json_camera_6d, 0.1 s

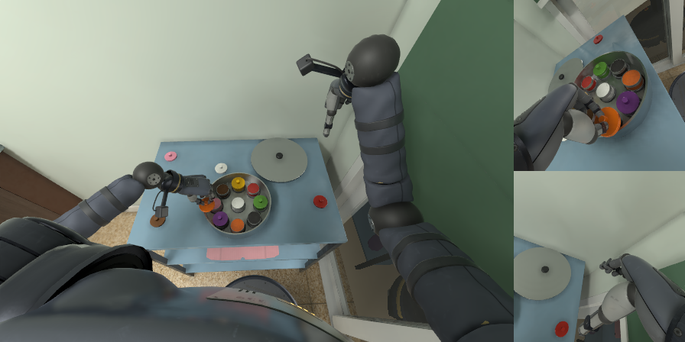R 194 -145 523, 0 57 82, 27 -79 55, 96, tips 15 -12 123, 21 106 124, 4 106 125, -13 107 122, -28 104 102. L -180 109 677, -1 57 82, -95 24 -17, 0, tips 15 -37 124, 16 -59 125, 7 -45 63, -10 -42 57, -22 -41 51. Base. Camera 719, 0 -57 -82
{"right": {"position": [0.194, -0.145, 0.523], "rotation": [-0.962, -0.222, 0.155, 0.271, -0.790, 0.550], "gripper": 0.096, "thumb": [0.015, -0.012, 0.123], "index": [0.021, 0.106, 0.124], "middle": [0.004, 0.106, 0.125], "ring": [-0.013, 0.107, 0.122], "little": [-0.028, 0.104, 0.102]}, "left": {"position": [-0.180, 0.109, 0.677], "rotation": [0.298, 0.787, -0.540, -0.954, 0.242, -0.175], "gripper": 0.000, "thumb": [0.015, -0.037, 0.124], "index": [0.016, -0.059, 0.125], "middle": [0.007, -0.045, 0.063], "ring": [-0.010, -0.042, 0.057], "little": [-0.022, -0.041, 0.051]}, "base": [0.000, 0.000, 0.000]}

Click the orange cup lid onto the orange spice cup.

{"right": {"position": [0.194, -0.145, 0.523], "rotation": [-0.962, -0.223, 0.155, 0.271, -0.790, 0.550], "gripper": 0.096, "thumb": [0.015, -0.012, 0.123], "index": [0.021, 0.106, 0.124], "middle": [0.004, 0.106, 0.125], "ring": [-0.013, 0.107, 0.122], "little": [-0.028, 0.104, 0.102]}, "left": {"position": [-0.131, 0.128, 0.657], "rotation": [0.309, 0.783, -0.540, -0.951, 0.250, -0.182], "gripper": 0.000, "thumb": [0.020, -0.065, 0.111], "index": [0.021, -0.032, 0.112], "middle": [0.007, -0.045, 0.063], "ring": [-0.010, -0.042, 0.056], "little": [-0.021, -0.041, 0.051]}, "base": [0.000, 0.000, 0.000]}
